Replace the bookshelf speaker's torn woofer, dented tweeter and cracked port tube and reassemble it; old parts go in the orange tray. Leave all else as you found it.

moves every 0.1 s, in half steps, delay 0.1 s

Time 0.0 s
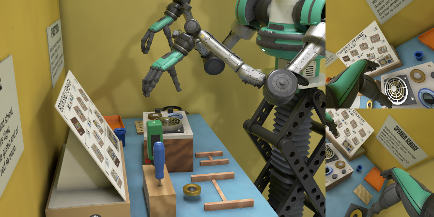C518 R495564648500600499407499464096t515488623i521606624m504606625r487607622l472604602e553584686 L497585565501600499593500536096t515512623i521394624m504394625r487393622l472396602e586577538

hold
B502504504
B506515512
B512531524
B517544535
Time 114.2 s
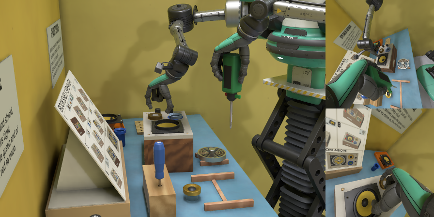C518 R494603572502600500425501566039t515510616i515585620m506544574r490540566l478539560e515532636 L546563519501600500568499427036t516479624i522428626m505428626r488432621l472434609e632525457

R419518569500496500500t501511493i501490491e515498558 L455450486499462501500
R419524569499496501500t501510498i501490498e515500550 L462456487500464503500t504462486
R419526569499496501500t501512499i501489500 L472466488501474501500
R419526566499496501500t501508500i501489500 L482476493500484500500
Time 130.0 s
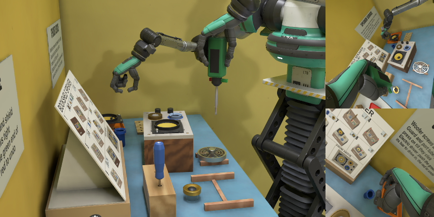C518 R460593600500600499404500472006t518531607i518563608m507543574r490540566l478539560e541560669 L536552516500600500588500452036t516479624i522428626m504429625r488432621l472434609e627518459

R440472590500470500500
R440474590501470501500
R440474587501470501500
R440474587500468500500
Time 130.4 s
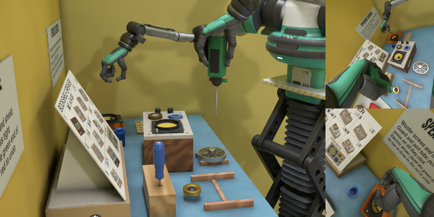C518 R450588616500600499411500454006t518531607i518563608m507543574r490540566l478539560e541555672 L536552516500600500588500452036t516479624i522428626m504429625r488432621l472434609e627518459

R441472589500470500500
R443474584500472500500
R449476576501474501500
R460482559501478501500
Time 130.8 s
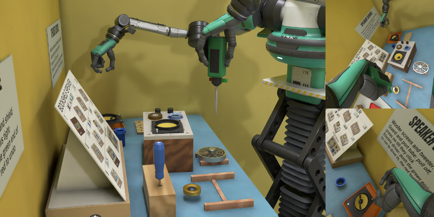C518 R437583633500600498422499437006t518531607i518563608m507543574r490540566l478539560e534551667 L536552516500600500588500452036t516479624i522428626m504429625r488432621l472434609e627518459

R476488541501484501500
R487494521
hold
hold
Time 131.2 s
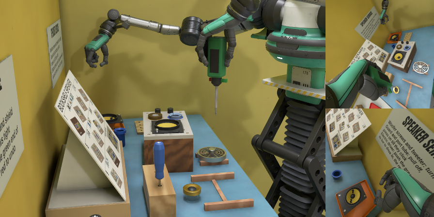C518 R431580642500600498431498428006t518531607i518563608m507543574r490540566l478539560e528547660 L536552516500600500588500452036t516479624i522428626m504429625r488432621l472434609e627518459

R501500501500500500500
hold
hold
hold
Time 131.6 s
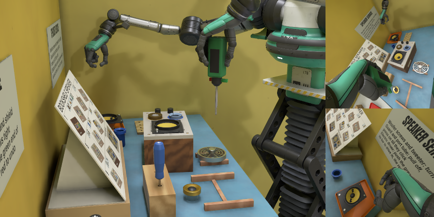C518 R431580643500600498431498428006t518531607i518563608m507543574r490540566l478539560e527547660 L536552516500600500588500452036t516479624i522428626m504429625r488432621l472434609e627518459

R501506499e500508500 L500504500e494516500
R501516499e499522499 L500516500e490540499
R501532499e497540497 L500530500e489562497
R500542500e497550497 L500540500499500499500e486574497
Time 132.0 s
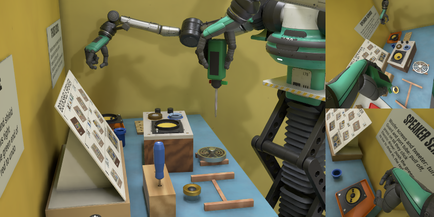C518 R431583643500600498430498428006t518531607i518563608m507543574r490540566l478539560e527548660 L536555516500600500588500452036t516479624i522428626m504428625r488432621l472434609e626521459

R499552499e497554497 L500548500e486580497
R499550499e497552497 L500548500e489574497
R500546500e499550499 L500542500e492564497
R501536501500500500500e497546500 L500536500e492556497
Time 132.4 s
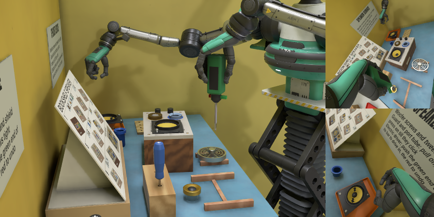C518 R431593642500600498430499428006t518531607i518563608m507543574r490540566l478539560e527559659 L535565516501600499588499452036t516479624i522428626m504428625r488432621l472434609e624537458

R503538500e499546501 L501538501e490556496
R500538500e497544503 L500536500e490554496
R500542500501500499500e497548503 L500540500e490558496
R500542500e496552501 L500540500e489562494
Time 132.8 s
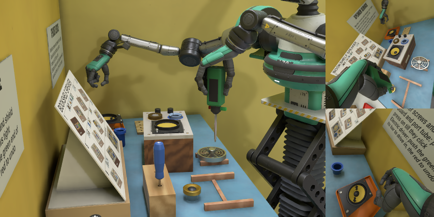C518 R431602642500600499430499428006t518531607i518563608m507543574r490540566l478539560e527569660 L535574515501600499588499452036t516479624i522428626m504428625r488432621l472434609e622549457

R501548499e499556501 L501546501501500499500e489568494
R500544500e499552501 L501540499e489562494
R500540500e499550501 L500538500e489558494
R501540501e499552501 L501540501e487560496
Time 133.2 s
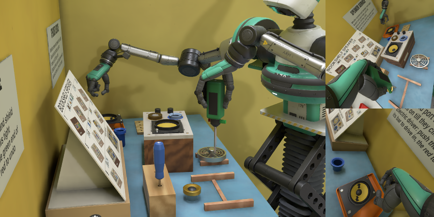C518 R431612642500600499430500428006t518531607i518563608m507543574r490540566l478539560e526582660 L535584515501600500588499452036t516479624i522428626m504428625r488432621l472434609e619565456

R501540501e499552501 L501540501e486560494
R501542499e497552503 L500540500e486562494
R501542499e497552503 L500540500t501462486i498522493m501514495r500505498e484564496
R500538500e499552501 L501538501e483564497
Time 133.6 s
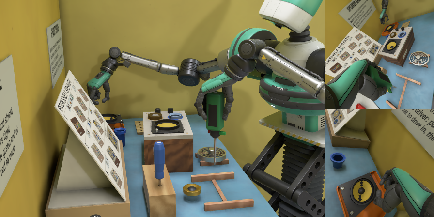C518 R431620642500600499430500428006t518531607i518563608m507543574r490540566l478539560e526590660 L535592516501600500588499452036t516479624i522428626m504428625r488432621l472434609e617574455

R501530501499500501500e496550501 L503528500499500501500e482560496
R501518501e496540501 L504516501e480550497
Re497522500 Le486532500
R500496500
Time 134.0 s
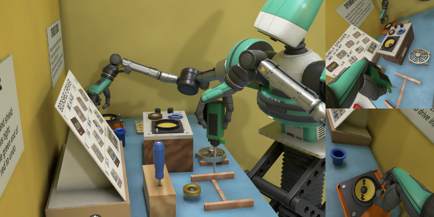C518 R431625643500600499430499428006t518531607i518563608m507543574r490540566l478539560e525601661 L536597516501600500588499452036t516479624i521428626m505429625r487432621l472434609e612588455

hold
R503502500
hold
hold
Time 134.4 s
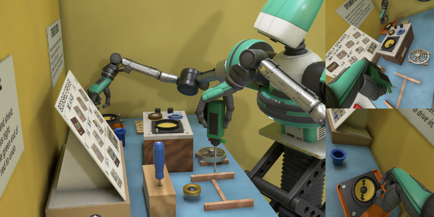C518 R431625643499600499430499428006t518531607i518563608m507543574r490540566l478539560e525601661 L536597516501600499588499452036t516479624i521428626m505429625r487432621l472434609e612588455

R490506501
R479512504500498500500
R466520508499496501500
R457526511499496501500 L500498500
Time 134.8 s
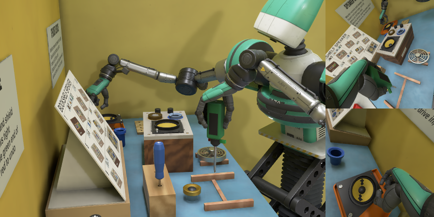C518 R427627643499600498431498427006t518531607i518563608m507543574r490540566l478539560e522599657 L536597516501600499588499452036t516479624i521428626m505429625r487432621l472434609e612588455

R466526505500496500500
R482522501
R493516501
hold
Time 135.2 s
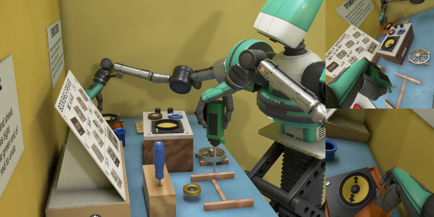C518 R422631644500600498433498426006t518531607i518563608m507543574r490540566l478539560e517596652 L536597516501600500588499452036t516479624i521428626m505429625r487432621l472434609e612588455

hold
hold
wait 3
R500506503501500501500
R497512503
